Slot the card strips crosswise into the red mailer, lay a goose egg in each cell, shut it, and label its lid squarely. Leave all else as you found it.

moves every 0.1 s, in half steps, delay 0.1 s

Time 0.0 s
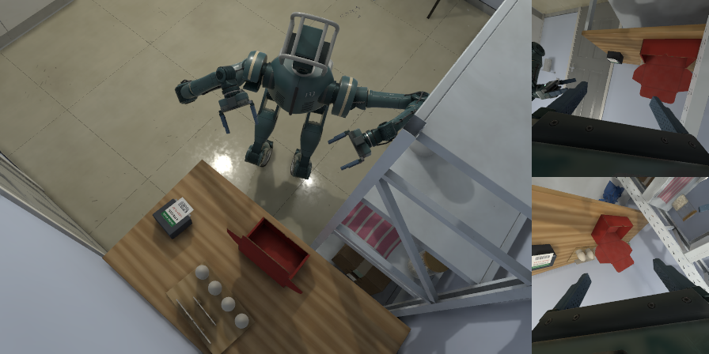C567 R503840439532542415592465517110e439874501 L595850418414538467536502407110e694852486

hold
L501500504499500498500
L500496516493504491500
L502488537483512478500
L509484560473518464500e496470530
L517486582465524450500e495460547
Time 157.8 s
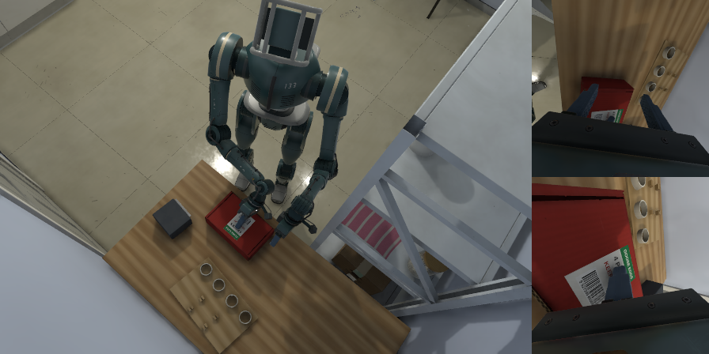C567 R500897355451567444455426449000e478861443 L540874339472591468440458433075e588865411

R512492514
R521496524
R518510520
R508518506
hold
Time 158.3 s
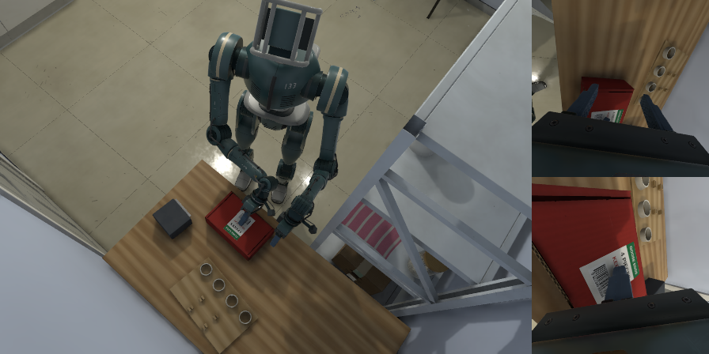C567 R503897359452568445455427449000e479862445 L540874339472591468440458433075e588865411

hold
R500500498
R502492501
R511490512
R521496524
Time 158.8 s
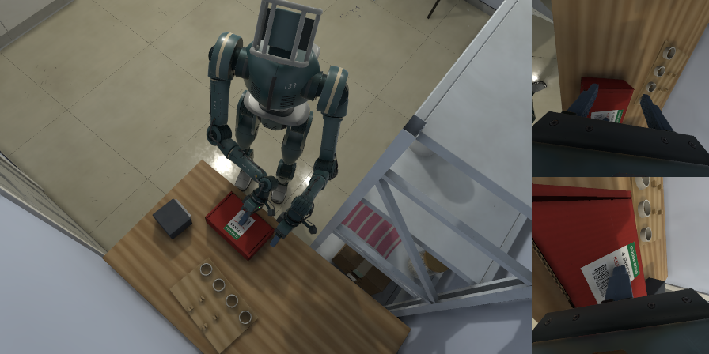C567 R503896359452568445455427449000e479862445 L540874339472591469440458432075e588865411

R518510520
R508518508
R500514500
R500508500502500500500
R500500498
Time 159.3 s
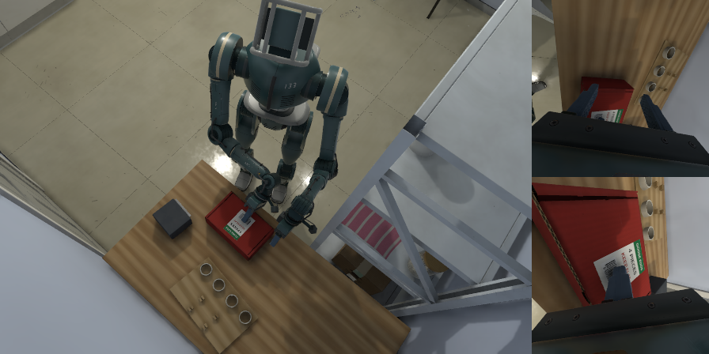C567 R506897362452567444455426449000e480864446 L540874339472591468440458433075e588865411

R500492502
R511490512
R521496524
R517508518
R506516507
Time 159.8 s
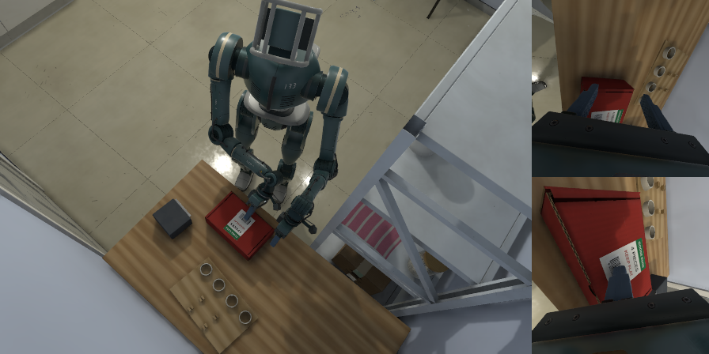C567 R509896366452568445455427449000e480864447 L540874339472591468440458432075e588865411

R500514500
hold
hold
R499486502
R493464504502498500540
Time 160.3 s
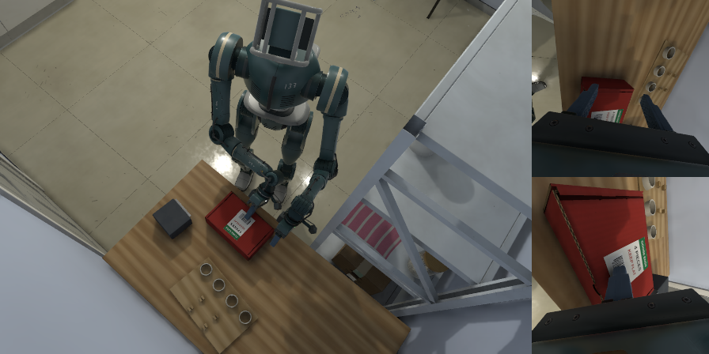C567 R509897366452568445455426449000e481865447 L540874339472591468440458433075e588865411

R477450514502492500540
R456452530501486498540
R439458543503482497540
R430462549503480497540e401506534
R427462552506478499540e399500540
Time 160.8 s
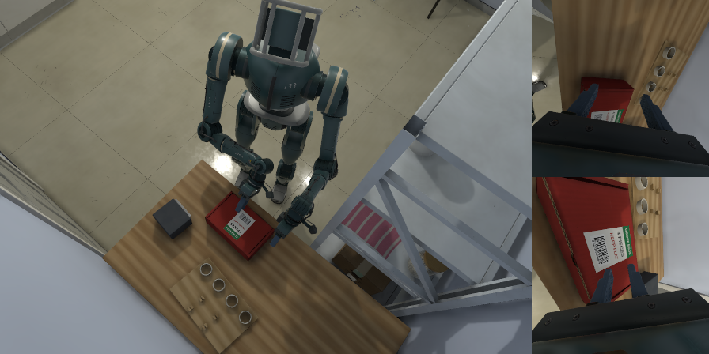C567 R499886373459570442460429443032e469867450 L540874339472591469440458433075e588865411

R429464551506476499540e404496545
R430464551503478497535
R436468547503480497500
R447474536504484499500
R463482526502488500500
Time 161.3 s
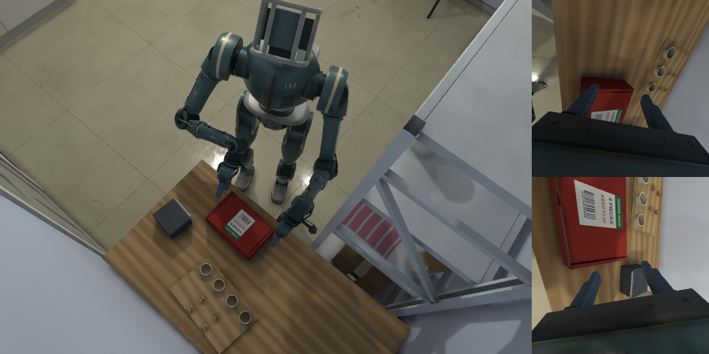C567 R482877386473574438470432433077e444866463 L540874339472591469440458433075e588865411

R481490513502494500500
hold
R500500500
hold
hold
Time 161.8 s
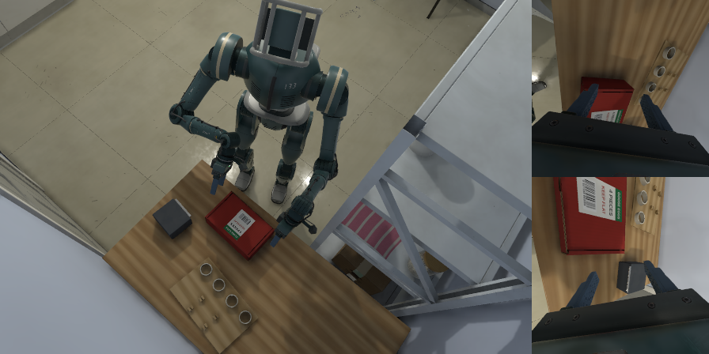C567 R478875389476575438473433431080e438864467 L540874339472591469440458432075e588865411

hold
hold
hold
hold
hold
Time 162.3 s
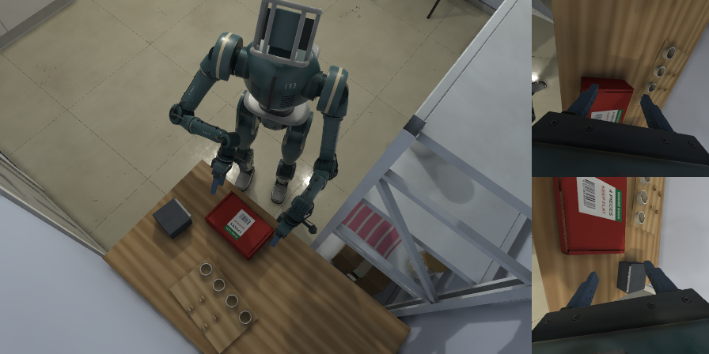C567 R478875389475575438473433431080e438864467 L540874339472591468440458433075e588865411

hold
hold
hold
hold
hold
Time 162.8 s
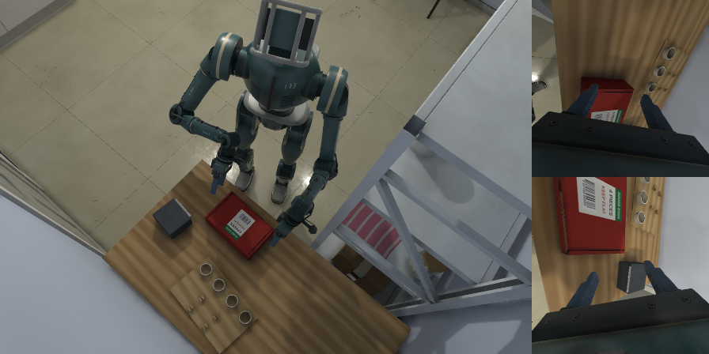C567 R478875389475575438473433431080e438864467 L540874339472591468440458433075e588865411

done
